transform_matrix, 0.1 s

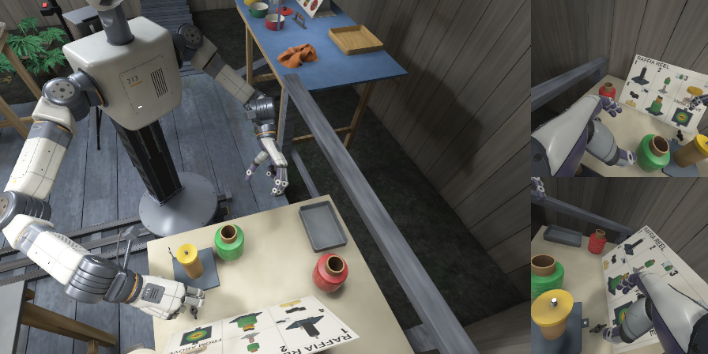R 670 -346 172, 1 23 -97, 90 42 11, 74, tips 15 2 124, 24 92 126, 7 91 125, -10 40 66, -22 39 59. L 625 -1 228, 8 -71 -70, -99 -11 0, 76, tips 15 -1 125, 24 -92 126, 6 -92 125, -10 -40 66, -22 -39 60. Camera 925 -374 906, -37 48 -80, 76 65 4
right matrix: -0.434 0.901 0.012 0.670 0.879 0.421 0.226 -0.346 0.198 0.109 -0.974 0.172; gripper: 0.074; thumb: 0.015 0.002 0.124; index: 0.024 0.092 0.126; middle: 0.007 0.091 0.125; ring: -0.010 0.040 0.066; little: -0.022 0.039 0.059
left matrix: 0.077 -0.994 0.079 0.625 -0.692 -0.110 -0.714 -0.001 0.718 0.001 -0.696 0.228; gripper: 0.076; thumb: 0.015 -0.001 0.125; index: 0.024 -0.092 0.126; middle: 0.006 -0.092 0.125; ring: -0.010 -0.040 0.066; little: -0.022 -0.039 0.060

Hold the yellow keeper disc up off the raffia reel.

right matrix: -0.282 0.958 0.044 0.664 0.924 0.259 0.280 -0.340 0.257 0.120 -0.959 0.187; middle: 0.007 0.092 0.125; little: -0.021 0.039 0.059
left matrix: 0.077 -0.994 0.079 0.625 -0.692 -0.110 -0.713 -0.001 0.718 0.000 -0.696 0.229; thumb: 0.015 -0.001 0.124; index: 0.023 -0.093 0.125; ring: -0.010 -0.040 0.065
